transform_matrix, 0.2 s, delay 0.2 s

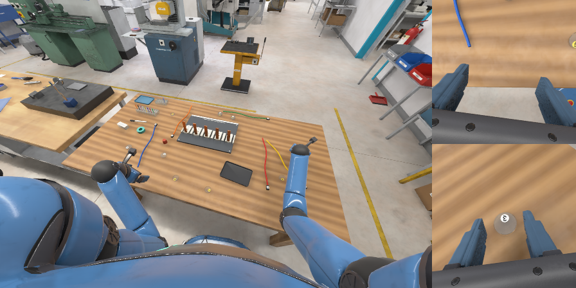R 681 -427 47, 57 -42 -71, -60 -80 0, 52. L 374 429 135, 42 12 -90, -32 -91 -27, 94. Base. Head 8 52. Camera 105 10 766, 62 8 -78, 14 -99 0
right matrix: 0.566 -0.596 0.569 0.681 -0.424 -0.803 -0.419 -0.427 0.707 -0.005 -0.707 0.047; gripper: 0.052
left matrix: 0.847 -0.324 0.422 0.374 -0.405 -0.907 0.117 0.429 0.344 -0.270 -0.899 0.135; gripper: 0.094
base: 0.000 0.000 0.000
head: 0.136 0.900

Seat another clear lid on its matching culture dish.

right matrix: 0.566 -0.596 0.570 0.682 -0.424 -0.803 -0.419 -0.428 0.708 -0.005 -0.707 0.045
left matrix: 0.847 -0.324 0.422 0.374 -0.405 -0.907 0.117 0.429 0.345 -0.270 -0.899 0.135
